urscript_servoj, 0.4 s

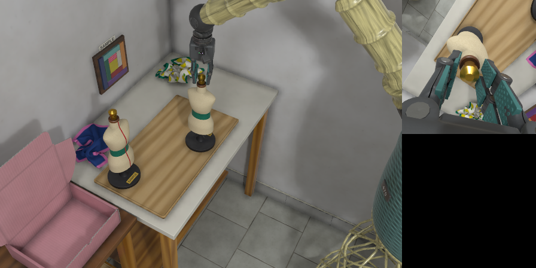R joints 142 -2 -32 99 26 -51 54, 719 -480 343, 0 0 -100, 99 -10 0, 35. Torso joints 714. Base. Camera 695 712 1276, 1 -70 -72, -100 -3 1
servoj([2.4716, -0.0322, -0.5550, 1.7208, 0.4566, -0.8964, 0.9384])
rq_move(176)
set_torso([0.714])
set_base([0.000, 0.000, 0.0000])

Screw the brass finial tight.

servoj([2.5491, 0.1177, -0.4031, 1.7215, 0.1748, -0.8425, 0.3150])
set_base([0.000, 0.000, 0.0001])
